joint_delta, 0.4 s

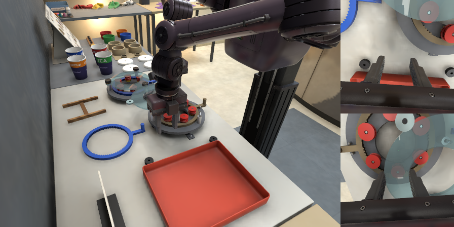R joints 114 21 -113 113 -68 15 91, 403 -52 107, -1 0 -100, 100 -1 -1, 41. L joints 109 25 -118 96 -69 15 70, 498 112 84, 1 0 -100, -100 0 -1, 46. Torso joints 717. Base. Camera 719 587 519, -35 -73 -59, -90 43 1

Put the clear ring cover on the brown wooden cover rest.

R508535436369505532334484 L493485551641488458655500 B500500500
